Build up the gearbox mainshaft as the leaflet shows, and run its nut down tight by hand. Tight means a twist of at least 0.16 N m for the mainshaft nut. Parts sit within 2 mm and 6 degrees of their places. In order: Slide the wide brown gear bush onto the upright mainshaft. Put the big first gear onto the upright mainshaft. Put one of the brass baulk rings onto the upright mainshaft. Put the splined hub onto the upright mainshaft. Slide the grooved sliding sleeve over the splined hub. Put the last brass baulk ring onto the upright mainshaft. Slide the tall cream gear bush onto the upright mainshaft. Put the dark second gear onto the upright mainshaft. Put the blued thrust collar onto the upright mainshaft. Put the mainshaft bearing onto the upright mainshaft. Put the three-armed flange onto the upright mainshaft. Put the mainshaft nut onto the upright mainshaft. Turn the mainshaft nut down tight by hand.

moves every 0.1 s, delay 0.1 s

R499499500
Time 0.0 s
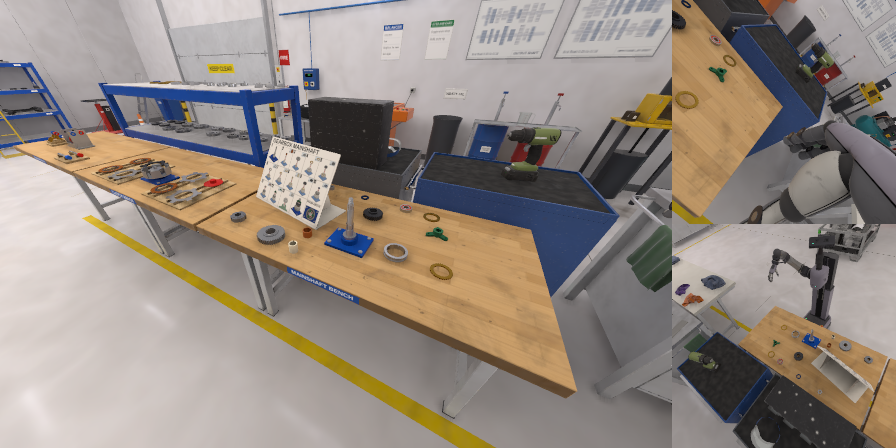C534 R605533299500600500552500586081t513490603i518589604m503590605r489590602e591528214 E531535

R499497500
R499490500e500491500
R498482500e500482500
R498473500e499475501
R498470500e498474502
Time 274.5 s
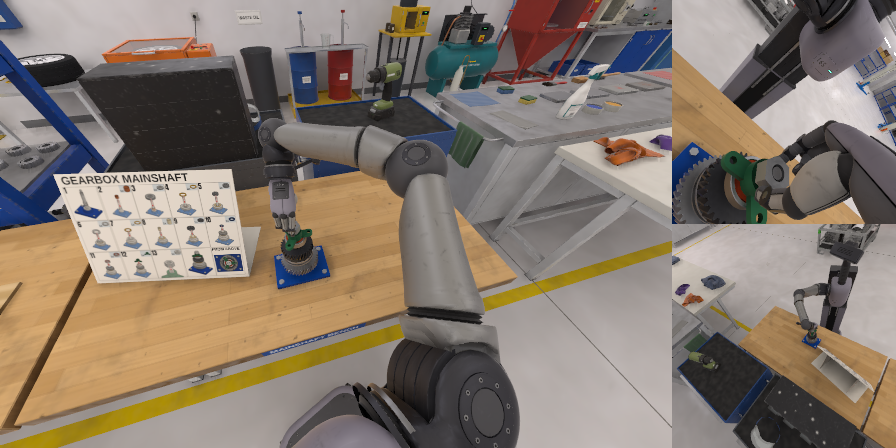C548 R477596338500600500510500400017t513519605i513560605m506537562r492534555e533546322 E465548

Rt501515496i502482495m500500497r500500497
R499499499500503500500t501519495i502480494
R499499499500512500500i503481494m500500497
R499499499500525500500t502520494i504480494m500500497r500500498
R500499499501542500500i503480494r500500498
R500499499500555500500t502519494m500500497r500500498
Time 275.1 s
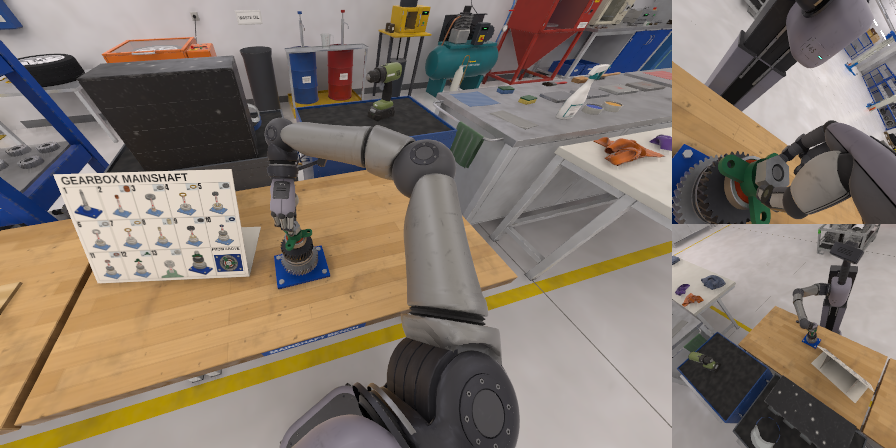C548 R477596338500600500483500401014t512521604i514558605m506537557r492534551e539546322 E465548

R500499499500563500500
R500499499500565500500m500500498r500500498
R499499499500565500500m500500498e552500481
R499499499500565501500
R499499499500564501500m500501498r500501498
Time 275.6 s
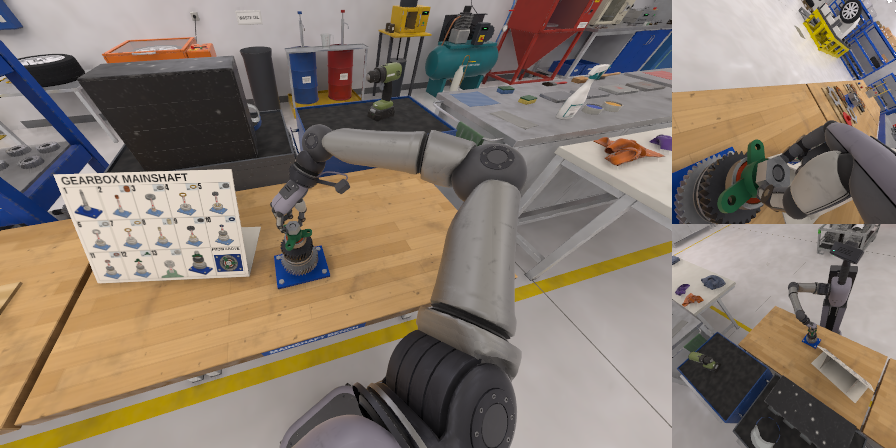C548 R477596338501600501408501460014t512521604i512558605m506537554r492534549e561544315 E465548

R499499499500563501500
R498499498500560501500
R498499498500557501500
R498499499500555501500t503519494r500501499e461425456
R499498499500554501500
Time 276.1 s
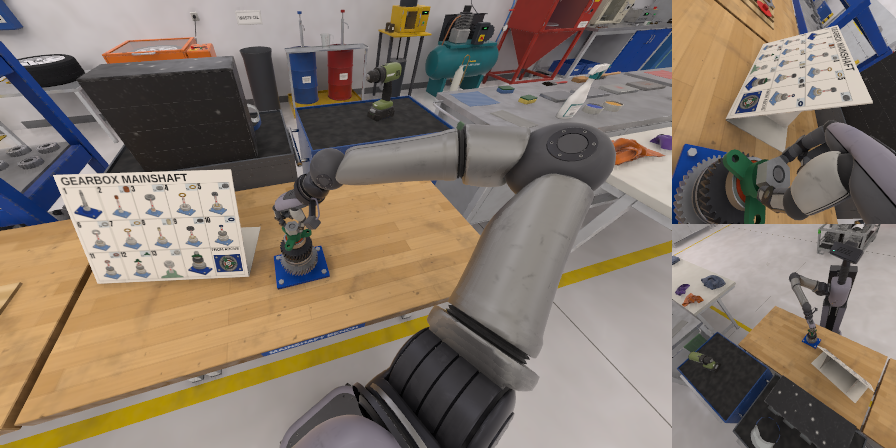C548 R476596337500600500413500549015t511521604i512557605m506538553r492535547e561525301 E465548

R499498499500555500500
R499499499500558500500
R499499499500563500500e414470450
R499499499501565500500
R499499499501566500500
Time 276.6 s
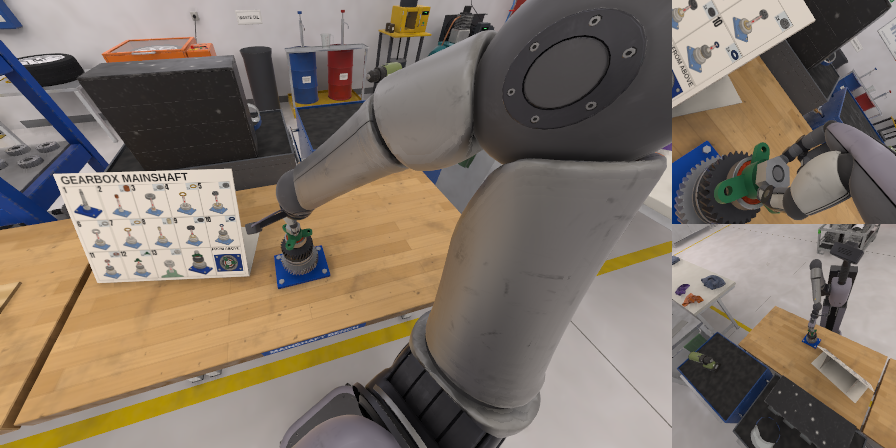C548 R477596338500600500485500599015t512521604i512557605m506538553r492536547e526504278 E465548

R499499499500566500500e445508492
R498499499500566500500
R498499499500566500500e457518510
R498499499500565500500
R498499499499565500500
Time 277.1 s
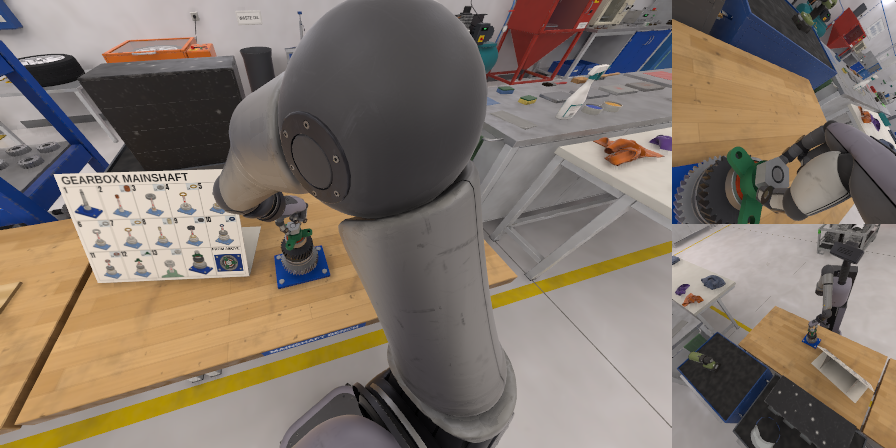C548 R477596338499600501577500564015t512520604i512557605m506538553r492536547e504509278 E465548

R498499499499565500500e472526525
R498499499499565500500
R498499499500561500500
R498499499500550500500
R498498499500536500500
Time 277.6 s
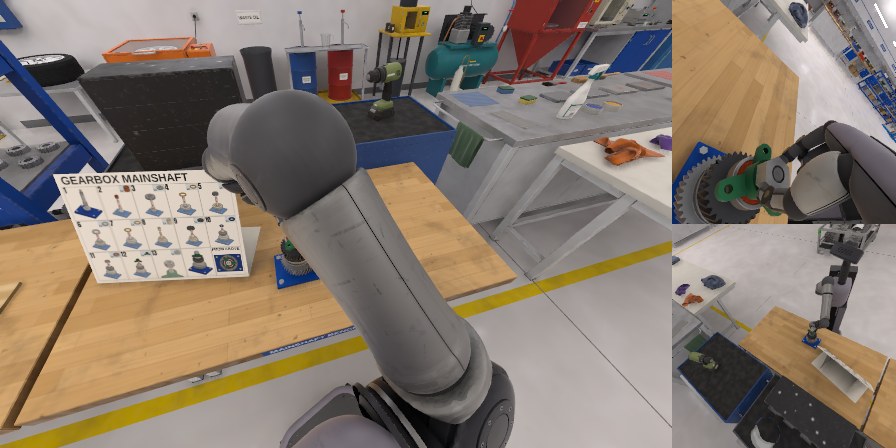C548 R477596337500600501597500475015t512521604i512557605m506538553r492536547e494520288 E465548

R499498499499520500500
hold
hold
hold
Rt502513497i502487497
Rt500503499i500497499
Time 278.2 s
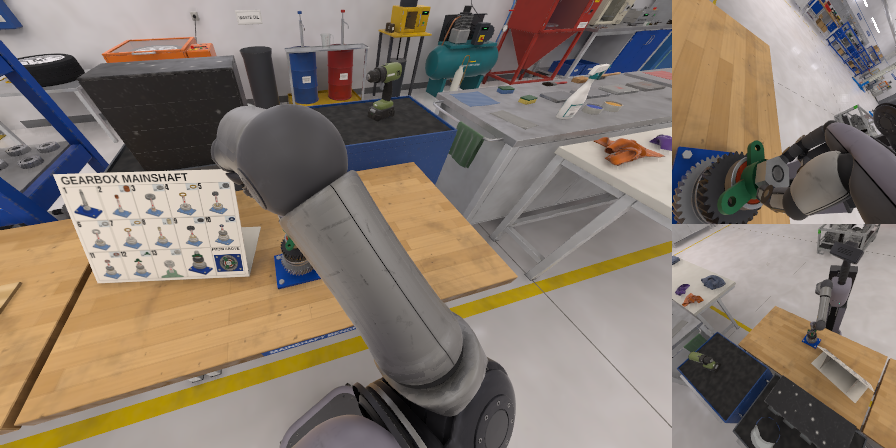C548 R477596337500600500591500458015t512521604i512558606m506538553r492536547e494522291 E465548

Rt500499500i500501500
Rt500497500i500502500
Rt500496500i500503500
Rt500495500i500504500m500500501r500500501
Rt500493500i500507499m500499504r500499504
Rt500495500i500505499m500498506
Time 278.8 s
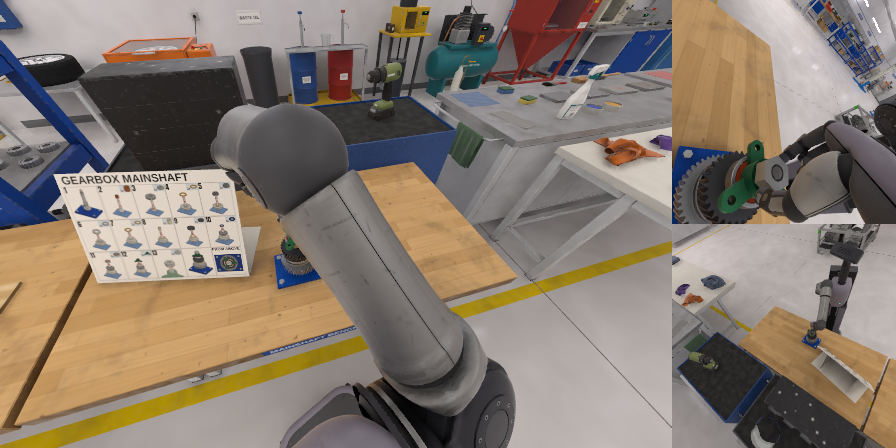C548 R477595338500600500591500458021t512517604i512562606m506538553r492536547e494522291 E465548

R500500499m500499506r500499504
Ri501500500m499500505r500499505
R500500499500497500500m499500504
R500499499500489500500r500499504
R500499499501476500500
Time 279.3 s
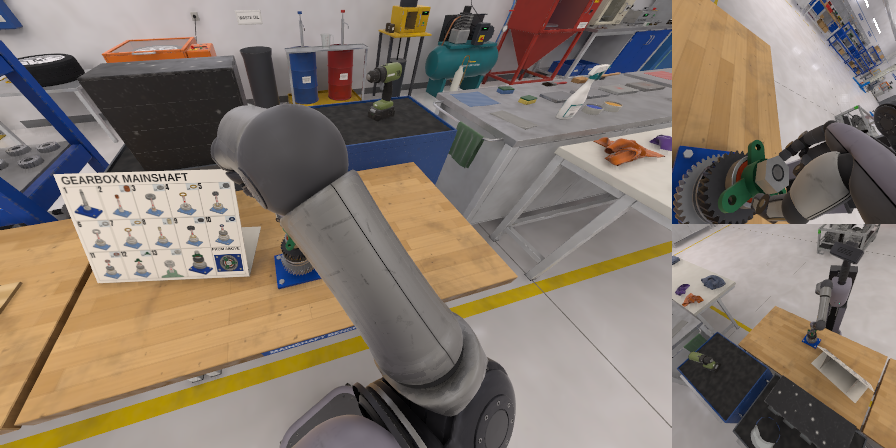C548 R477596338500600500591500459027t512512604i513567605m505537561r492534554e494522291 E465548

R500499498501459500500
R500499498500446500500
R500499498500439500500e522475479
R500499499500437500500e532473484
R500499499500437500500
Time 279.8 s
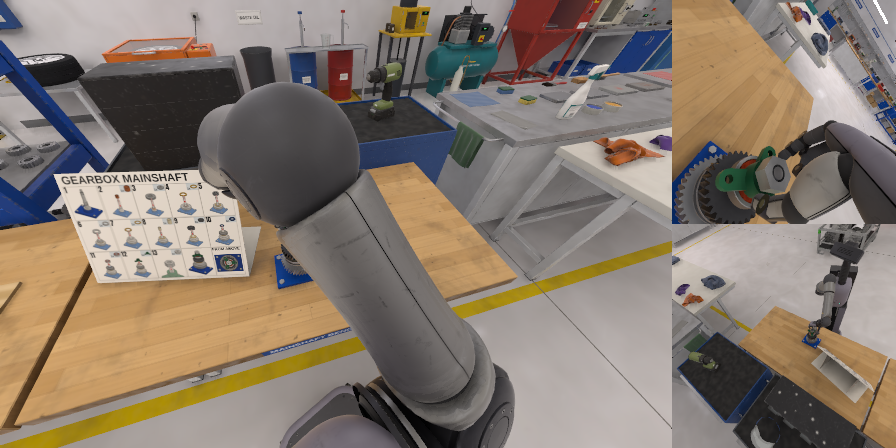C548 R477596338500600500595500530027t512512604i513566605m505536562r492534556e500513281 E465548

R499499499500437500500e538477485
R499499499500437500500
R499499499500437500500e546484494
R500499499500437500500
R499499499500437501500e554493509
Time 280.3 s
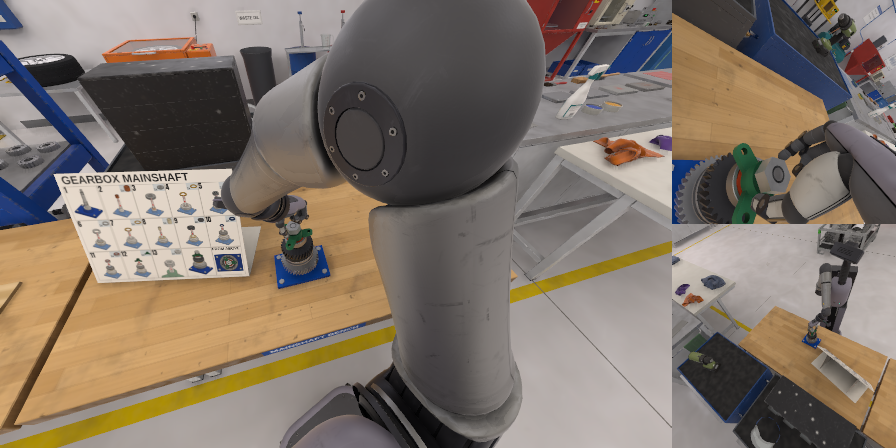C548 R477595338500600500537500593027t512512604i513566605m505536562r492534556e514505277 E465548

R499499499500436501500
R499500499500438501500
R500500499500441500500e580530546
R499500500501444500500
R500499501501446500500
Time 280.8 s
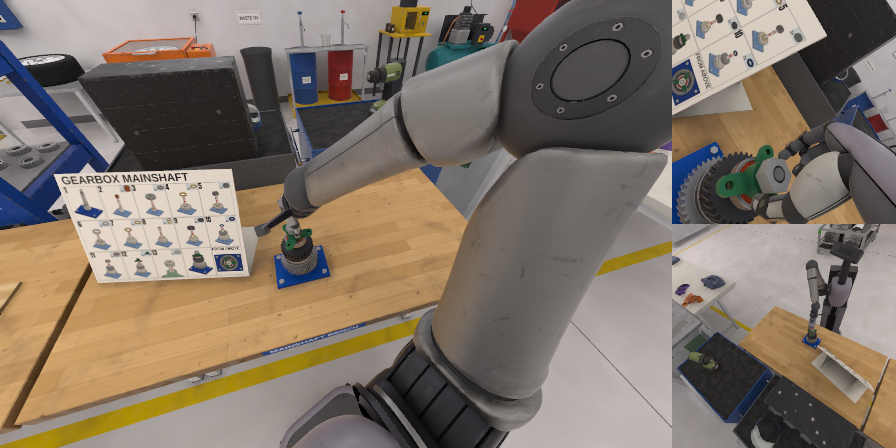C548 R477595337500600499437501578027t512512604i513566605m505536562r492534556e550512292 E465548

R499500500501447500500e566585554
R499500500500446500500e543585547
R501500500500443500500
R502499501500440500500
R500499499500438501500
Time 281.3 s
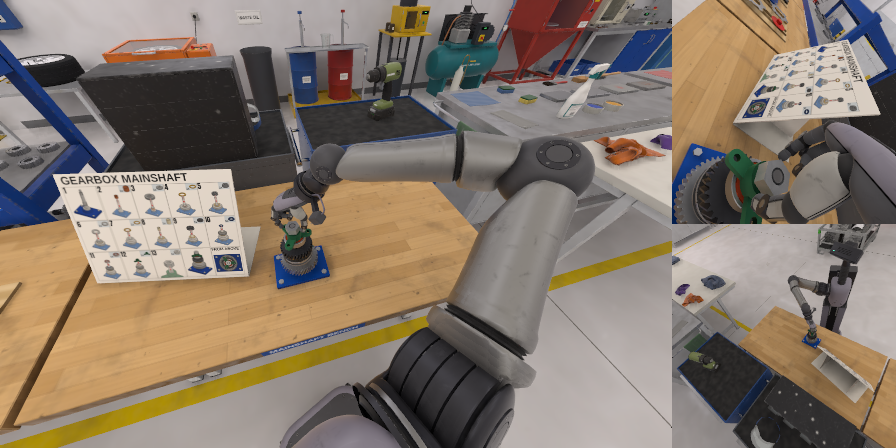C548 R476596337501600500400501505027t512512604i513566605m505536562r492534556e566543311 E465548

R498499499500436501500
R498499498500436501500
R498499499500436501500
R499499498500436501500
R499499498500436500500
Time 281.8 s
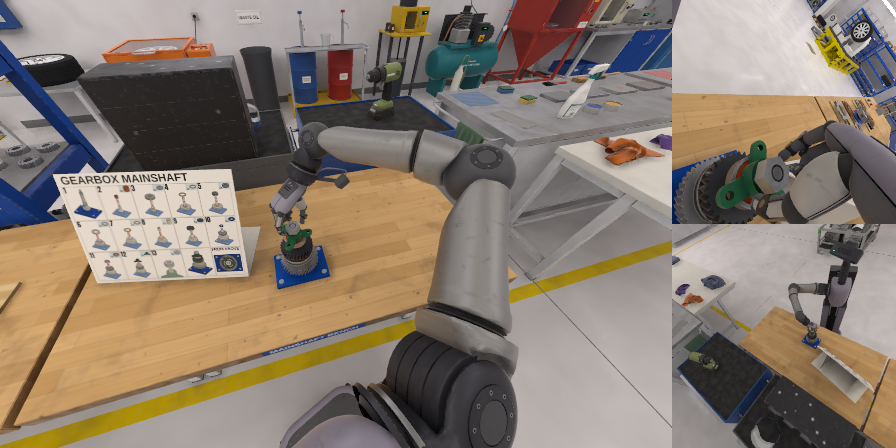C548 R477596338501600500432501426027t512512604i513566605m505536562r492534556e552545319 E465548

R499499498500436500500e448504509
R500499499500436500500
R500500499500436500500
R500500499500436499500e461493496
R500499498500436499500
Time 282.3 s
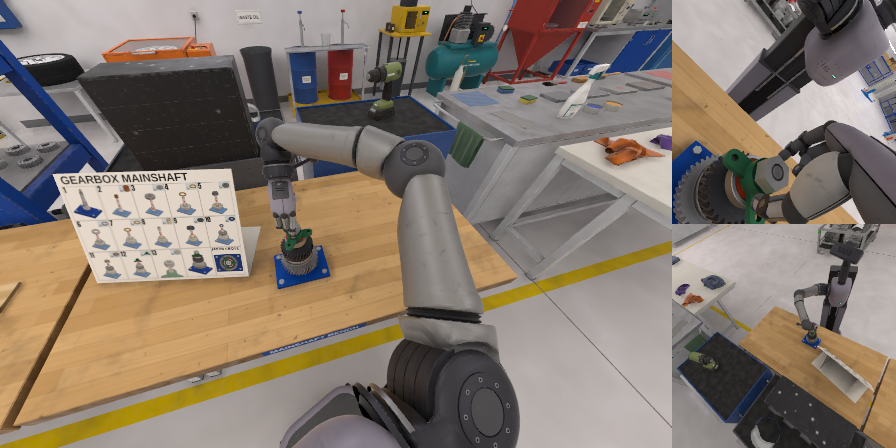C548 R477595338499600500525500403027t512512604i513566605m505536562r492534556e531546322 E465548

R500498498500441499500e478485491
R500499498500452500500
R500499499500467500500t501505500i500495500
R500500499500482500500
R500500499t500505500
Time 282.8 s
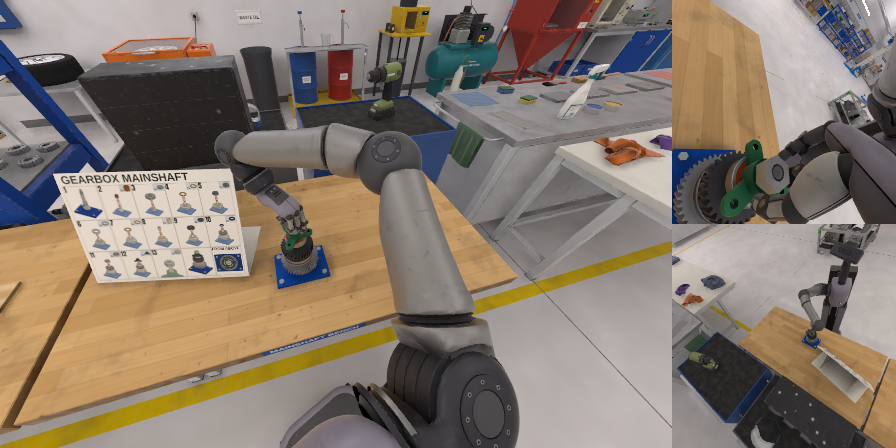C548 R477595338500600500588500453026t512512604i513565605m505536562r492534556e521541319 E465548

Rt500504500i500496500
Rt500504500i500496500
hold
Rt500503500i500501500
R499500499t500503500
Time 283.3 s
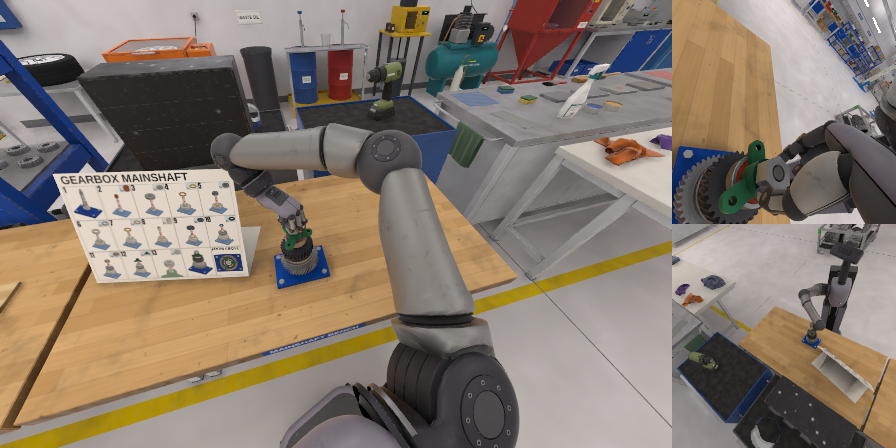C548 R477596338500600500591500458017t513519604i513561605m505536562r492534556e521541319 E465548

Rt500504499i500495499
Rt501511497i501487497m500500498r500500498
R500499498500504500500t501517495i502480495m500500497
R500499499500512500500t501517495r500500497
R500499499500525500500t501518495i502481495m500500497
R499499499501540500500t502518495r500500498
R499499498501552500500m501500497r500500498
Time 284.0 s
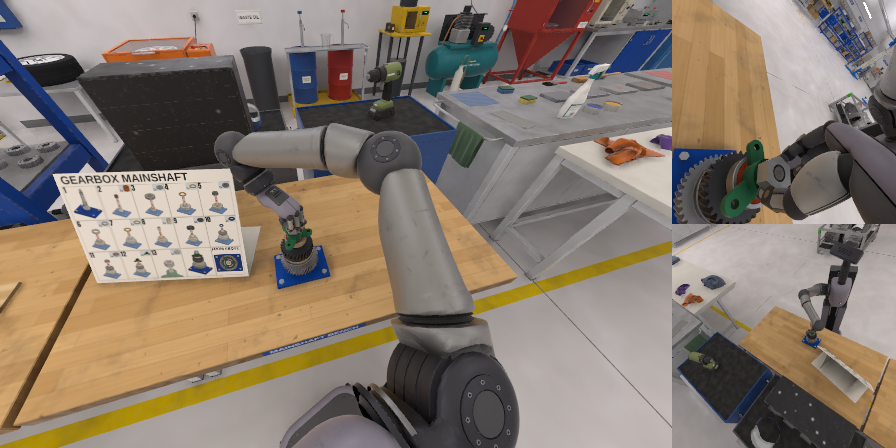C548 R477596338500600500584500446014t512521604i513558605m505536559r492534553e521541319 E465548

R499499498500559500500r500500498
R499499499500561500500
R499499499500561500500m500500497r500500498
R499499499500561500500
R499499499500561500500
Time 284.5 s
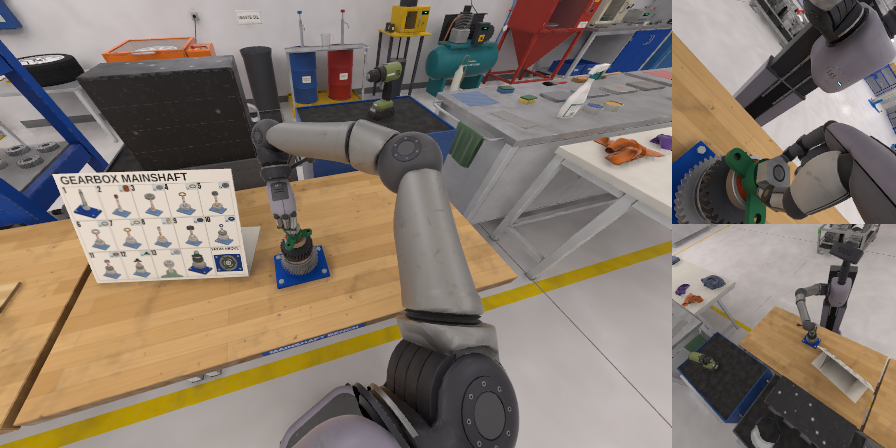C548 R477596338500600501513501401014t513521604i512558605m506536556r492534550e531542321 E465548

R499499499500561500500i503482494m500501499r500501498
R499499499500560500500e552498488
R499499499500560501500
R499499499500561501500
R499499499500561501500r500501499
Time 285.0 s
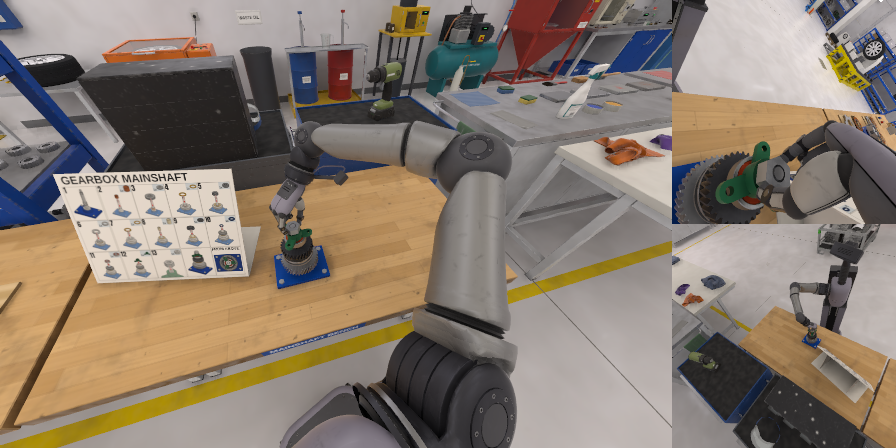C548 R477596338501600501427501431014t513521604i512558605m506537553r492535548e552541317 E465548

R498499499500561501500
R498499499500560501500
R498499498500559501500
R498499499500556501500
R499499500500549501500e446436449
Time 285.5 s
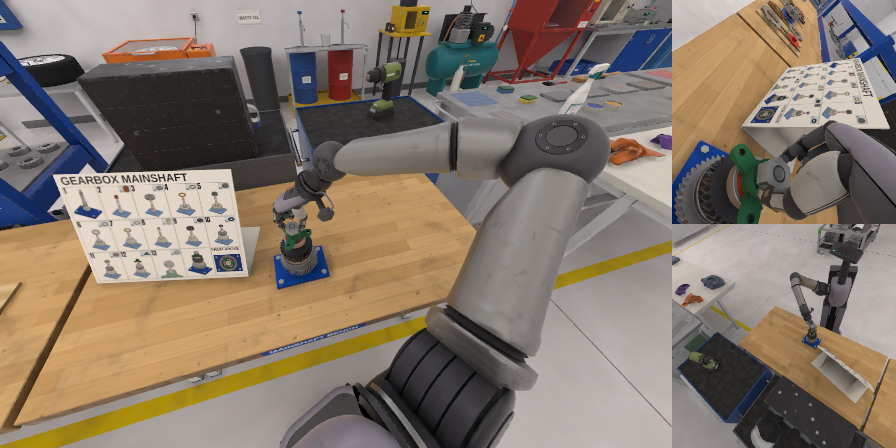C548 R476596337501600500402501517014t512521604i512558605m506537553r492536547e561527303 E465548

R499498500500541500500
R499499500500535500500e443465458
R499499500500531500500e456479470
R499499499500527500500e474489483
R499499500500523500500e481494488
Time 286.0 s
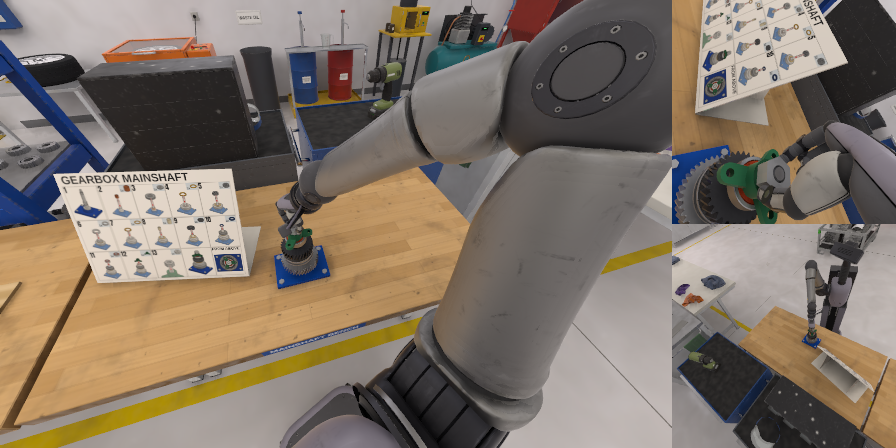C548 R477596338500600500434500575014t512521604i512558605m506537553r492536547e536505283 E465548

R499499500500516501500
Re492498495
hold
hold
hold
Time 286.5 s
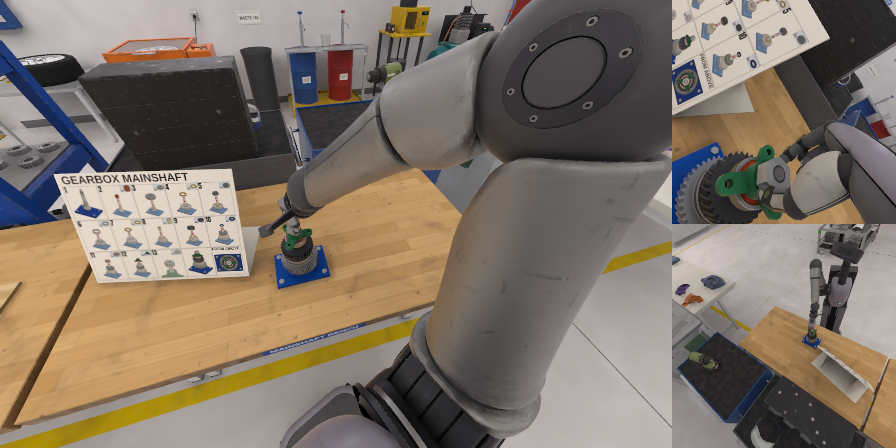C548 R477596338499600500449500586014t512521604i512558605m506537553r492536547e532504281 E465548

Rt502515496i502486496
Rt501506499i501495499
Rt500499500i500501500
Rt500498500i500502500
Rt500497500i500503500
Rt500496500i500504500
Rt501493500i500506500m500499504r500499503
Rt501495500m500500505r500499504
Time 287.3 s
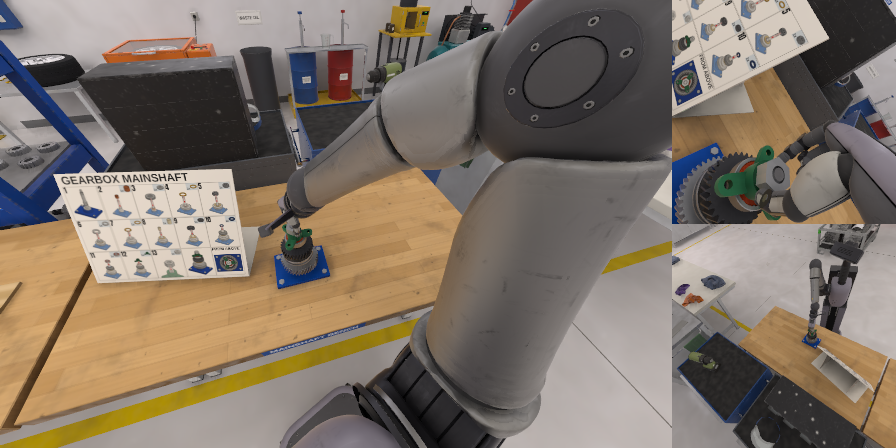C548 R476596338499600500449500586022t512515604i512563605m506537554r492535547e533504281 E465548

Rm500500505r500500506
Rm500500505r500499505
R499499499500499499500m500500504r500499504
R500499499500491499500r500499503
R500499499500481500500m499500502
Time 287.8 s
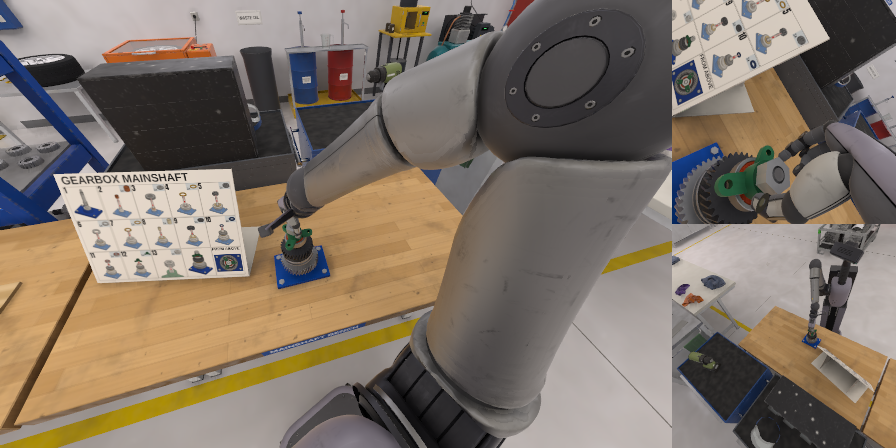C548 R477596338500600500446500584027t512512604i512566605m506537561r492534555e535505282 E465548

R500500499500469500500
R500500500500461500500
R499500500500455500500
R499499500500450500500e558582551
R499499499500445500500
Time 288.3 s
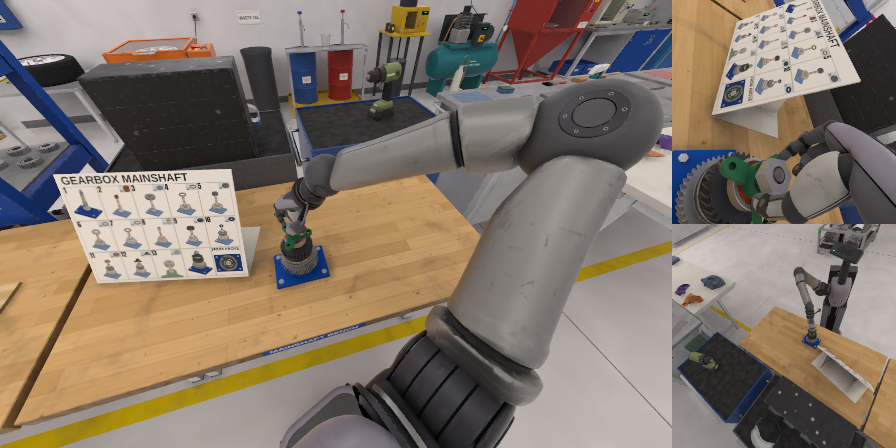C548 R476596337501600499408501540027t513512604i512566605m505536562r492534555e562528303 E465548

R501499500500441501500
R501499500500438501500
R500499500500436501500
R498499499500435501500
R498500498500435501500
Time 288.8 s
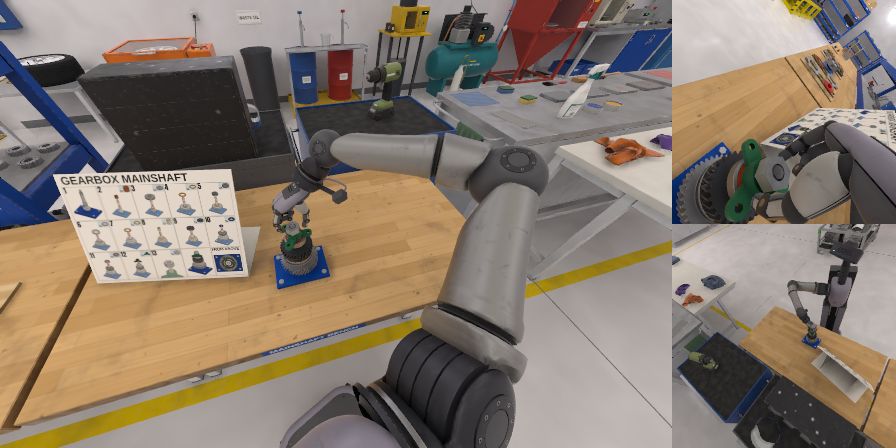C548 R477596338501600500409501458027t513512604i512566605m505537562r492534555e562544314 E465548

R498500498500435501500e451506518
R499499498500435501500
R499499498500436500500
R500499498500436500500
R500499498500437500500
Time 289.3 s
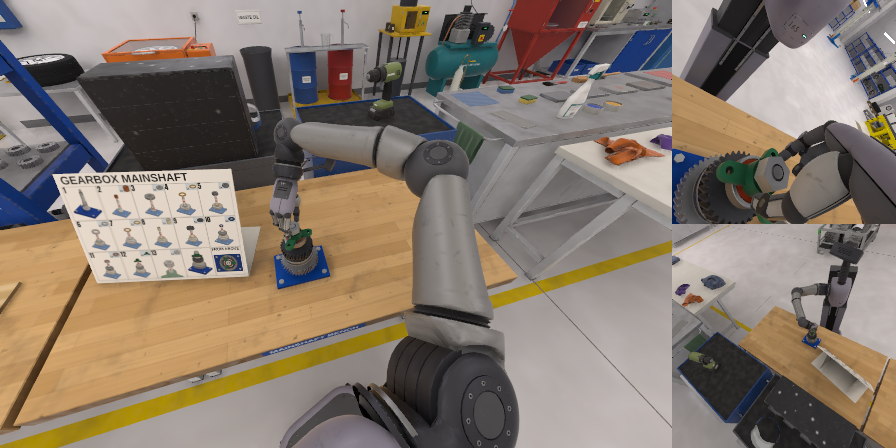C548 R476596337500600500486500401027t513512604i512566605m505536562r492534555e540546321 E465548

R500499499500447500500
R500499499500460499500
R500499499500476499500
hold
hold
